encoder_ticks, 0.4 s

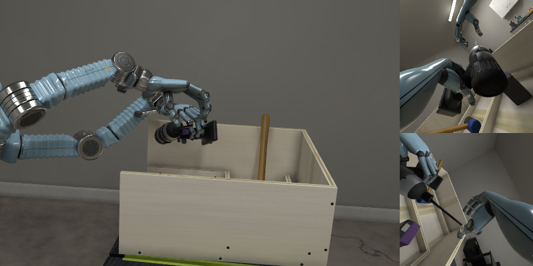R joints 150 31 -105 51 95 -51 20, 774 86 379, 36 -27 -89, 85 49 20, 65, tips 16 48 128, 25 130 128, 7 130 128, -12 127 124, -28 133 109. L joints 87 46 30 49 69 -90 -58, 767 291 261, 40 -31 -86, -53 69 -49, 50, tips 16 -49 128, 24 -112 128, 6 -119 128, -12 -125 123, -28 -120 107. Torso joints 171. Camera 844 -1380 766, -2 96 -28, 100 4 6
3755,2400,850,2625,3130,1468,2281,65,16,48,128,25,130,128,7,130,128,-12,127,124,-28,133,109,3034,2566,2388,2603,2832,1024,1388,50,16,-49,128,24,-112,128,6,-119,128,-12,-125,123,-28,-120,107,171

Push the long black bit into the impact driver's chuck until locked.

3757,2402,849,2631,3129,1468,2284,99,16,31,126,25,147,127,7,147,127,-12,148,122,-27,150,106,3037,2568,2387,2603,2833,1022,1397,35,15,-61,128,24,-106,126,6,-109,125,-11,-121,123,-27,-117,108,172
